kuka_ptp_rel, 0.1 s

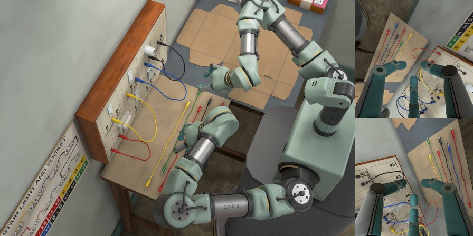R joints 114 24 -95 137 123 -128 33, 439 -116 291, 61 -19 -77, -38 79 -49, 36, tips 0 -26 147, 23 13 146, -23 13 147. L joints 113 40 -81 137 137 -127 24, 409 168 327, 47 7 -88, 39 88 28, 36, tips 0 25 147, 23 -13 146, -22 -13 146. Torso joints 365. Base. Camera 155 766 1660, 20 -45 -87, -91 -41 0

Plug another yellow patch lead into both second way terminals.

R: PTP_REL {A1 -0.85, A2 -2.66, A3 -3.66, A4 -0.86, A5 -0.03, A6 -0.66, A7 4.82}
L: PTP_REL {A1 -1.12, A2 -0.23, A3 -3.25, A4 0.21, A5 -0.22, A6 -0.92, A7 1.68}
L: GRIP(35.5)
